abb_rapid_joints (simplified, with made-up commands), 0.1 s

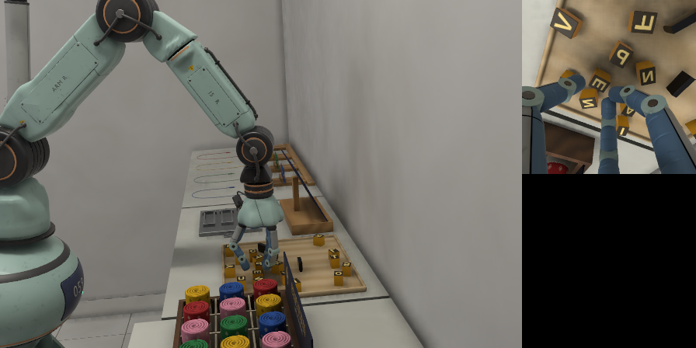R joints 7 33 105 2 34 -8, 470 -64 850, 0 0 -100, 100 -2 0, 21, tips 0 -38 147, 7 4 147, -8 4 147. Torso joints 268. Base. Camera 404 -1138 1326, 6 96 -25, 99 -8 -6
MoveAbsJ [7.4,33.3,104.6,2.2,33.7,-8.0], v10, fine, tool0;
g_MoveTo 20.6;
Set_thumb [0.0,-38.1,147.0];
Set_index [7.2,4.0,146.9];
Set_middle [-7.6,3.9,146.7];
Set_torso [267.8];
Set_base [0.0,0.0,0.0];

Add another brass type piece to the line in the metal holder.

MoveAbsJ [7.3,33.8,104.6,2.2,33.3,-7.4], v20, fine, tool0;
g_MoveTo 20.2;
Set_thumb [0.0,-37.9,147.0];
Set_index [6.9,4.0,146.2];
Set_middle [-6.8,4.6,146.5];
Set_base [-0.1,0.2,0.0];
